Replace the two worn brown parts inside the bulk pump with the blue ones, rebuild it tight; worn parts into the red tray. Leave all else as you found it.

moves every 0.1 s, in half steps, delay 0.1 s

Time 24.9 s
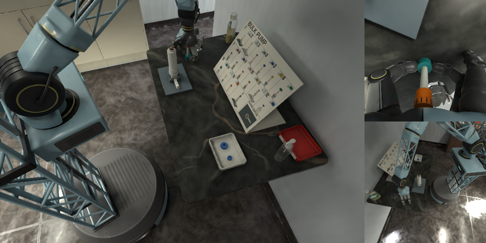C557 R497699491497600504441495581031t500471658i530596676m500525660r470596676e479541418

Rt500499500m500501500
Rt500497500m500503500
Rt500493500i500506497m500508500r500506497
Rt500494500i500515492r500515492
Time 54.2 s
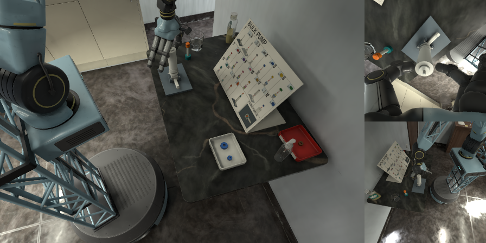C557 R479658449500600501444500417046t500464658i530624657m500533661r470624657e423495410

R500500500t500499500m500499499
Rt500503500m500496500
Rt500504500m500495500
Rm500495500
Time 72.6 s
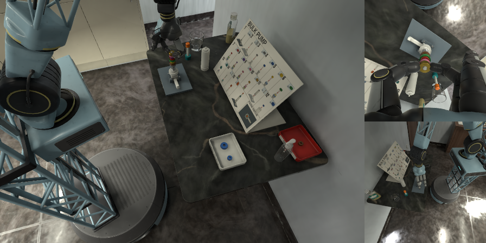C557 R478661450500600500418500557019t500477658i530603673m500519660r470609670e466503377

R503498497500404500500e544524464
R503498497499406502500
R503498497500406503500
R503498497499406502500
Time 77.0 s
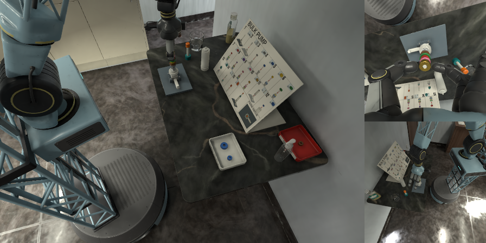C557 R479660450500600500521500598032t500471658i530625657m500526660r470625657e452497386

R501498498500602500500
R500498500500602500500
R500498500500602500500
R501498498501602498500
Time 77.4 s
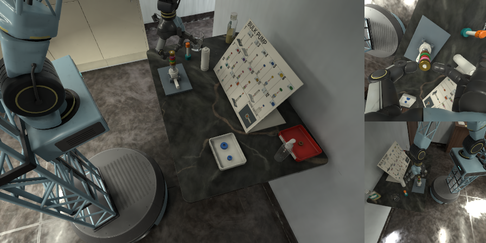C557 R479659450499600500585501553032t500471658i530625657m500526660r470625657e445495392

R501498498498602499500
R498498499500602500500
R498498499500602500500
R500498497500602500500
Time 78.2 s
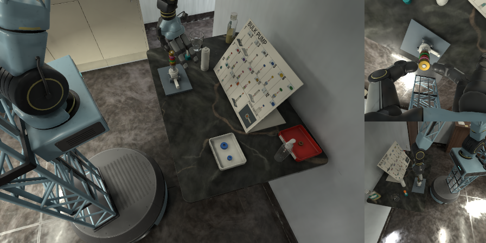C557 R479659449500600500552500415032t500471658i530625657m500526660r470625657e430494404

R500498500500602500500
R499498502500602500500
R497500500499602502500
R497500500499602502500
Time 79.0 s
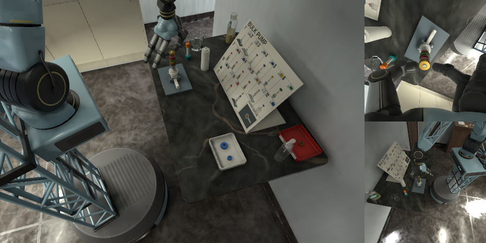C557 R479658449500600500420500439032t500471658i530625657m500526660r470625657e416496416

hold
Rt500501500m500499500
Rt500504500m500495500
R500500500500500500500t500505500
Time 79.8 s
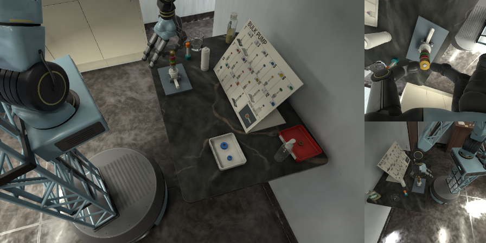C557 R479658449500600500419500441019t500477659i530625657m500519661r470625657e416497416

Rt500500499m500498499
R500500500500498500500t500501498i500495504m500495497r500496504
R501500498500468500500i500493506r500493506
R501500498500426500500t500503498i500493506m500494497r500493506
R503500500500404500500i500492506r500494504
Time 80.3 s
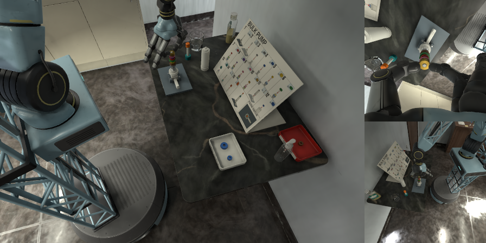C557 R479658449500600500438500421018t500476657i530619662m500518660r470619662e418496414

R503500500500398500500r500494504e537492466
R503500500501396498500i500495503r500494504
R503500500501398498500i500496503r500495504
R503500500500398500500
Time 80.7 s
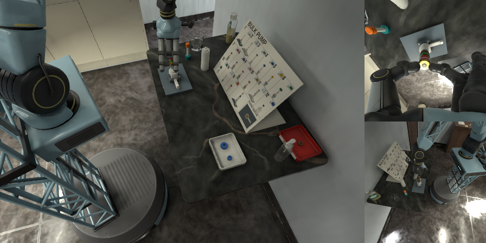C557 R479658449500600500512500401018t500476657i530612666m500518660r470613666e426494407

R502500501500398500500
R500500500500398500500
R500500500500398500500
R500500500500398500500t500504499i500498501m500494498r500498501e538498469
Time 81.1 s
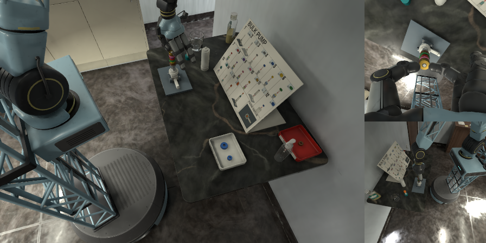C557 R479658449500600500579500439018t500476657i530611668m500518660r470611668e432494401

R500500500500398500500
R500500500500398500500i500497502r500497502
R500500500500398500500t500505498i500496502m500493497r500496502
R500500500502398501500i500495503r500495503
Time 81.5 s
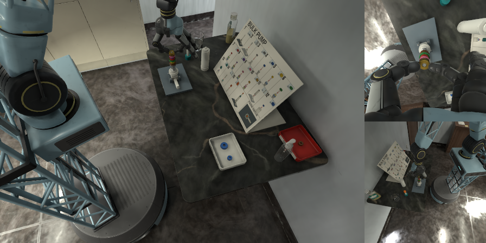C557 R479658450501600500599499514018t500477658i530608670m500518660r470608670e440494395

R498500499500398503500t500506498i500495503m500491496r500495503
R498500499499398502500t500506497i500495503m500490495r500495503
R498502499500396500500t500507497i500494503m500489495r500494503
R498502499500398500500e539510467
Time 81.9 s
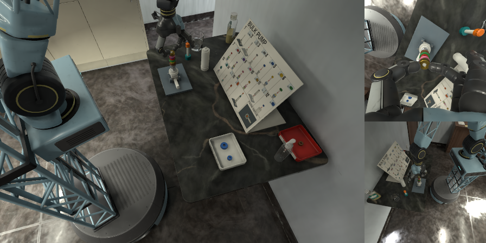C557 R479657450500600500559500580018t500477658i530601673m500518660r470601673e447495389

R500502497500398500500i500495502r500495502
R500502497500398503500i500496502r500496502
R500502497500400503500
R500500497500402500500
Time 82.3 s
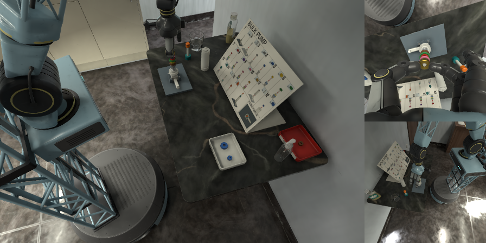C557 R479657450500600500485500599018t500477658i530596676m500518660r470596675e455497382

R500500497500402500500
R503500497499402502500
R503500497499402502500
R503500497500402500500e546522466
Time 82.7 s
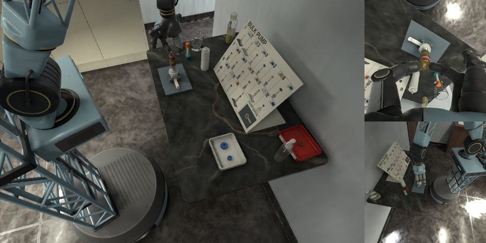C557 R478657450500600500421500562017t500478658i530596676m500518661r470596676e462501376

R503500497500402500500
R503500497499404502500i500499500r500499500
R503500497499406502500
R503500497500408503500
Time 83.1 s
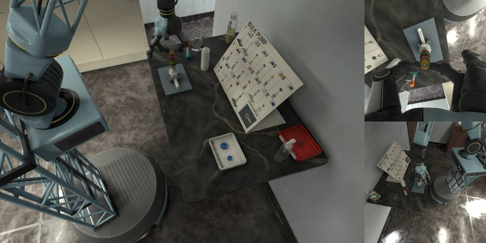C557 R478657450500600500400500492017t500478658i530595676m500519661r470595676e472506368

R503500497502408501500
R503500497500408500500
R503500497500408500500e542538467
R505500497499410502500
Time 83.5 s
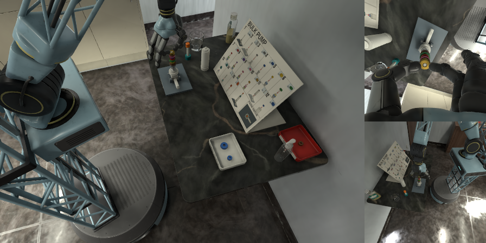C557 R479656450500600500430500429017t500478658i530595676m500518661r470595676e481513361

R505500497499410502500
R504500498500412500500t500505497m500489494
R503500497500438500500t500502499m500495498
Rt500500499m500501500
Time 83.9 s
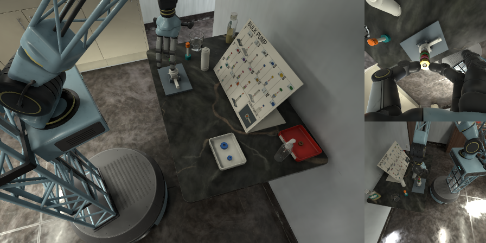C557 R479656450501600500483500401017t500477659i530595676m500517661r470595676e488520356

R501502498499496502500t500500499
R501502498t500499500m500502500
Rm500502500
R498500499500502500500t500498500m500503500
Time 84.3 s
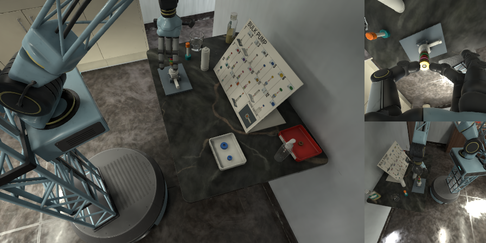C557 R480656450500600500485500401020t500476658i530595676m500519661r470595676e488521355

Rt500494500i500506498m500507500r500505498
R500500500i500517491r500517491
Rt500496499i500520489m500505499r500520489
Ri500516490m500502499r500519488
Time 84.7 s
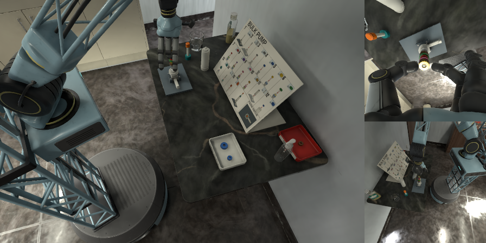C557 R480656450500600500485500401031t500472658i530609669m500526661r470608669e488521356

Ri500514489r500514489
Ri500510492r500510492
Rt500500501
Ri500504497r500504497
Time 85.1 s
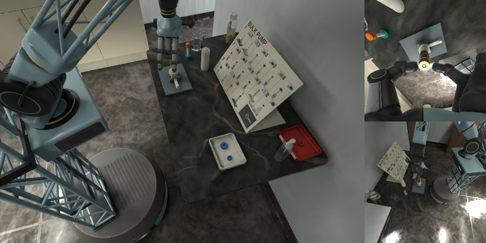C557 R479656450500600500485500401032t500471658i530624658m500526660r470624658e488521356

Ri500501499
hold
Ri500501499
R500500500500528500500i500502498
R499500502501564498500e478476516
R496500502501584498500
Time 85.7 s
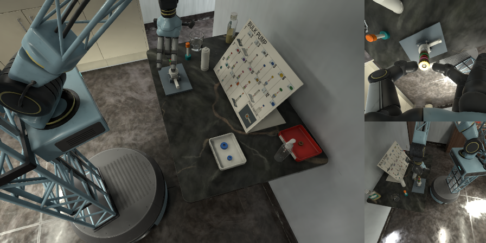C557 R480656450500600500470500405032t500471658i530623659m500526660r470625657e486518357

R497500500500588500500
R500500500500590500500i500503497
R499500502500590500500
R499498502500592500500
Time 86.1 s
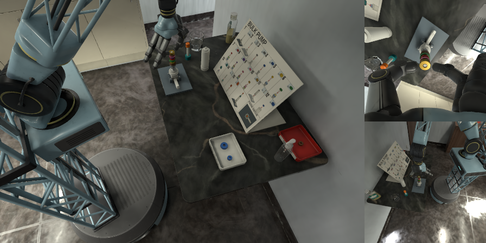C557 R479657450500600500416500445032t500471658i530623659m500526660r470625657e477510364

R500498500498592499500
R499500502498592499500e462474531
R499500502500592500500
R500500500501594498500
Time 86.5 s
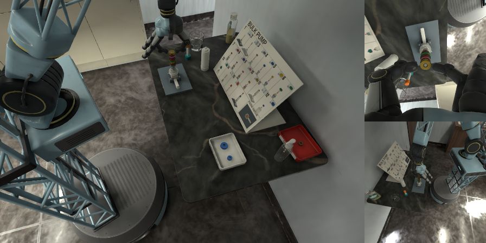C557 R479657450500600500401500513032t500471658i530622659m500526660r470625657e469504371

R500500500501596498500
R499500502500596500500
R500500500500596500500
R500500500500596500500
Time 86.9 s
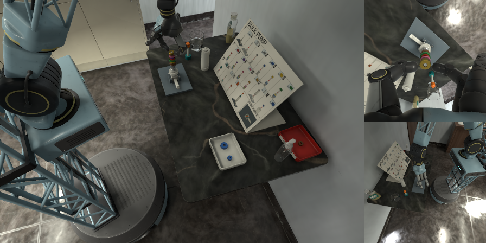C557 R479657450500600500443500582032t500471658i530622659m500526660r470625657e460499378

R499498502500598500500
R500500500500600500500
R501500498500600500500e469490526
R500500500500600500500
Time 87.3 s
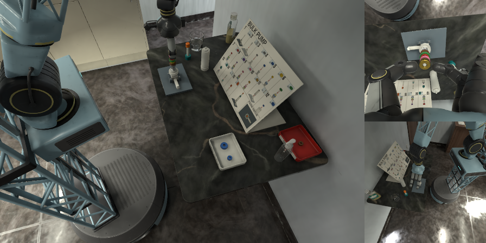C557 R479657450500600500507500600032t500471658i530622659m500526660r470625657e452496384

R501500498500602500500
R500498500500602500500
R501498498500600500500
R501500498498600499500
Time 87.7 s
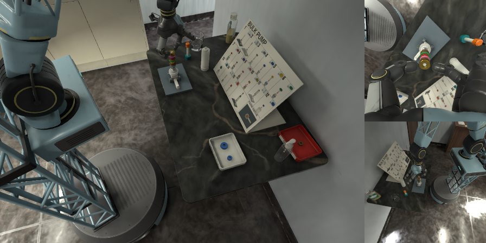C557 R479657450500600501576500565032t500471658i530622659m500526660r470625657e444494391

R500500500500602500500
R498500499500602500500
R500500497500600500500
R500500500500600500500
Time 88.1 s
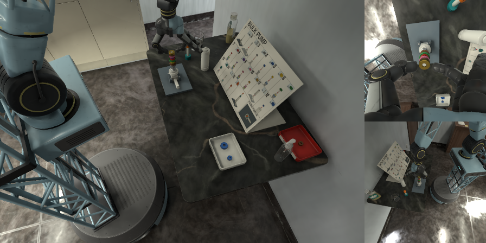C557 R479658449500600500599500483032t500471658i530622659m500526660r470625657e437493397

R498500499500600500500
R498500499500600500500e472500523
R498498499498602499500
R500500500497602500500
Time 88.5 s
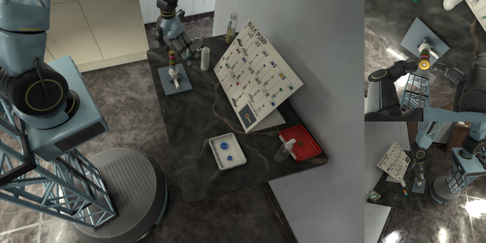C557 R479657449500600501566501424032t500471658i530622659m500526660r470625657e430493402

R499500502500600500500
R500500500500600500500
R498500499500582500500
R500500500500540500500
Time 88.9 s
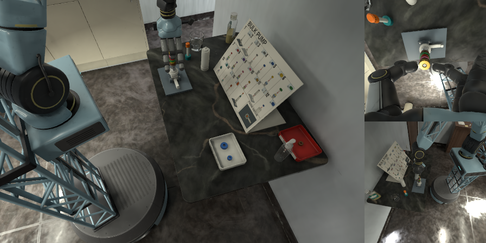C557 R479657449500600500495500400032t500471658i530622659m500526660r470625657e424494408

hold
R501500498500500500500
Rt500503500i500502498m500497500
Rt500505500m500495500
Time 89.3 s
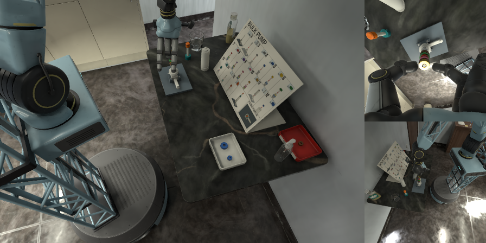C557 R479658449500600500484500401032t500471658i530622659m500526660r470625657e423494409

hold
Rt500504500i500503497m500495500
Rt500503500m500495500
Rt500503500m500495500
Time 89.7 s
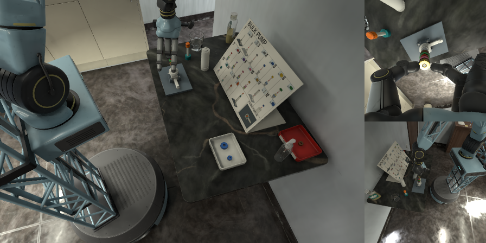C557 R479658449500600500484500401022t500476658i530621660m500521660r470625657e423494409

Rt500498500m500495500
Rt500500499m500498499
Rt500502498i500501499m500496497r500497502
Ri500499501r500495504
R500500500500480500500t500504499i500498502m500495498r500495505
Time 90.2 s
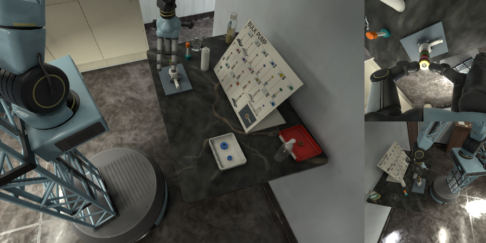C557 R479658449500600500485500401018t500476658i530620662m500518659r470622659e423494409

R500500500500438500500i500498501r500492506
R503500500500408500500i500498501r500492506
R503500500500398500500i500499501r500493505e535496469
R500500500501398498500i500495504r500495503
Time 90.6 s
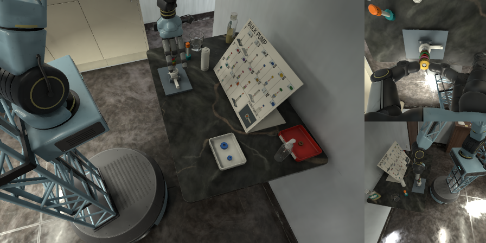C557 R479657449500600500543500410018t500477658i530617663m500518660r470614666e429494404

R500500500500398500500
R500500500500398500500i500499501
R500502500500398500500i500500499
R500502500500398500500
